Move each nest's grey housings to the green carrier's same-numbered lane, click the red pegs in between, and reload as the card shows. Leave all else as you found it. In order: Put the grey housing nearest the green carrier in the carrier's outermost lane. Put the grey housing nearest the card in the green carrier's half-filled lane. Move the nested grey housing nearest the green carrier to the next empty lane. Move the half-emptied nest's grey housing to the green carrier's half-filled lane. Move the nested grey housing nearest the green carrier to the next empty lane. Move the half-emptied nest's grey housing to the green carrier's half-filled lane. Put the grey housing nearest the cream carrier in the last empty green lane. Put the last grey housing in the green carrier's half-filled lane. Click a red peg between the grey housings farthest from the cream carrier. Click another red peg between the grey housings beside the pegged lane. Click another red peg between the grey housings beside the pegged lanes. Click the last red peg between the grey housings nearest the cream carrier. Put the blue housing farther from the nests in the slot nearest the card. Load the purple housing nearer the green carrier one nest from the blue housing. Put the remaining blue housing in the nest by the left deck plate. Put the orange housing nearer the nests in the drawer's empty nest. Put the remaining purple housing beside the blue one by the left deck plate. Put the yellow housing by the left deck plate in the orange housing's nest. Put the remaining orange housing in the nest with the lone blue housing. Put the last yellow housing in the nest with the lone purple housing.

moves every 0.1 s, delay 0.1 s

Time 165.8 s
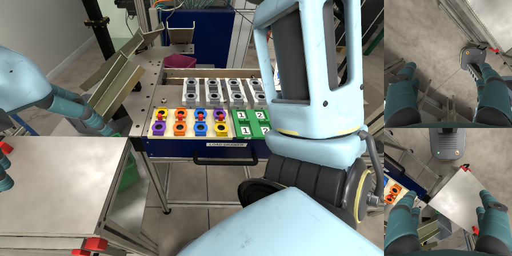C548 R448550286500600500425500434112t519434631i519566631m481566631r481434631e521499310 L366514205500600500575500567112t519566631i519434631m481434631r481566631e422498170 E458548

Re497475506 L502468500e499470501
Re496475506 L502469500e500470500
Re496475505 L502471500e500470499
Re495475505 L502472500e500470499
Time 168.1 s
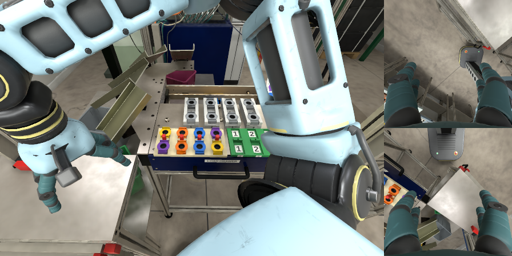C548 R449574287499600497426497433112t519434631i519566631m481566631r481434631e519504317 L366515205500600500575500567112t519566631i519434631m481434631r481566631e422497169 E458548

R515488529485501508500e534545547
R520490541485503509500e544555548
R527494554485506510500e554563544
R536501567487511510500e564569536
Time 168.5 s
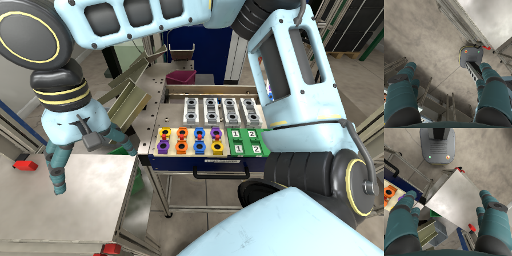C548 R452570293491598482427482434112t519434631i519566631m481566631r481434631e529516330 L365515205500600500575500567112t519566631i519434631m481434631r481566631e422497169 E458548

R547510578490516509500e574571524
R560519586494521506500e581567509
R575527588498525502500e586560493
R589532585502527497500e586550479
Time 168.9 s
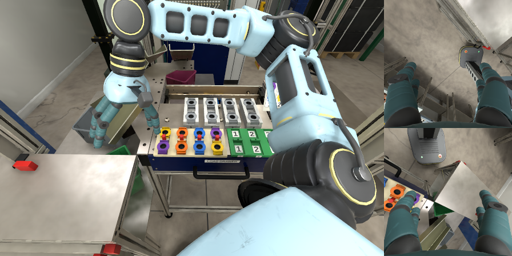C548 R462571312479594472423467446112t519434631i519566631m481566631r481434631e551537339 L365515205500600500575500567112t519566631i519434631m481434631r481566631e422497169 E458548

R601534577505529492500e583535466
R608532566508529487500e576521457
R610527553510527483500e565509452
R606519540510524481500e555498452 Le500499502
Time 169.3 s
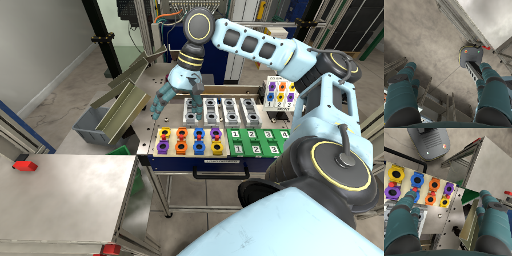C548 R488581338473594479410468470112t519434631i519566631m481566631r481434631e577551331 L365515205500600500575500567112t519566631i519434631m481434631r481566631e421497169 E458548

R597511528510521480500e543490455
R583505518508517481500e532487462
R565500511507513483500e521485471
R544498506505508488500
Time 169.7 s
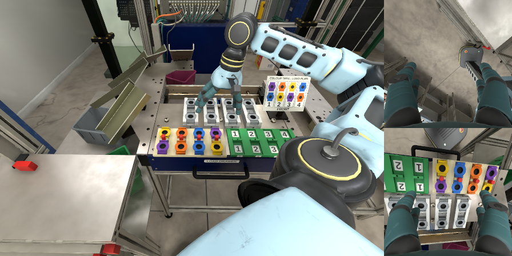C548 R523587352489599495401489494112t519434631i519566631m481566631r481434631e593549316 L365515205500600500575500567112t519566631i519434631m481434631r481566631e421497169 E458548

R525498502503505492500
hold
hold
hold
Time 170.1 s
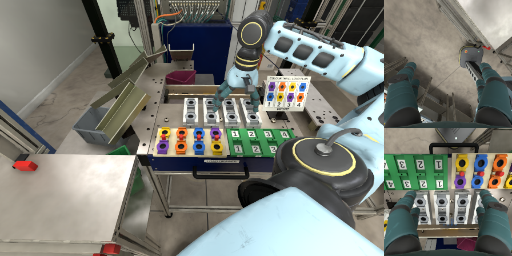C548 R534587353499600500400499501112t519434631i519566631m481566631r481434631e596547311 L365515205500600500575500567112t519566631i519434631m481434631r481566631e421497169 E458548

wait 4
R501499498
hold
hold
hold
R503502500500504500500t500503500i500497500m500497500r500503500
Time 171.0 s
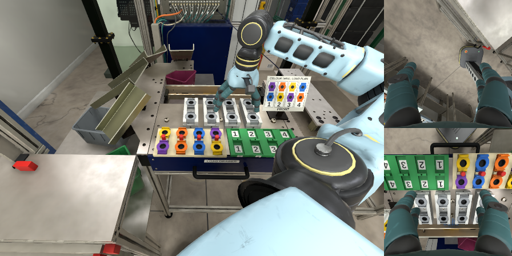C548 R535587353500600500400500502112t519434631i519566631m481566631r481434631e596546311 L365515205500600500575500567112t519566631i519434631m481434631r481566631e421497169 E458548

R505505502500509500500t500512500i500488500m500488500r500512500
R509509506500517500500t500512500
R513513509500525500500t500511500i500489500m500489500r500511500
R518519512500534500500t500511500i500489500m500489500r500511500
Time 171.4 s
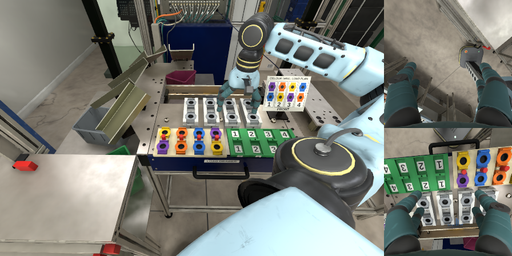C548 R536589354500600500401500512094t519446631i519555632m481555632r481445632e597546310 L365515205500600500575500567112t519566631i519434631m481434631r481566631e421497169 E458548

R522523515500542500500t500504500i500497500m500497500r500503500
R525527517501548500500t500509501i500486501m500486501r500514501
R526528518501552500500t500503500i500497500m500497500r500503500
R527530519501554500500i500497499m500497499r500503499
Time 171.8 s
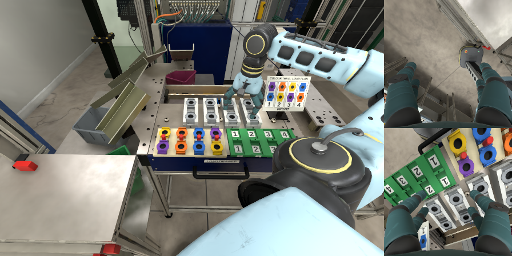C548 R542596359500600499416500554074t519455632i519545632m481545632r481455632e598545308 L365515205500600500575500567112t519566631i519434631m481434631r481566631e421497169 E458548

R527529519501554500500t500506499i500490499m500490499r500510499
R527524518501552500500t500521497i500469495m500469495r500531495e501501498
R526519517501549500500t500499500i500501500m500501500r500499500
R522514515500543500500t500492500i500510500m500510500r500490500
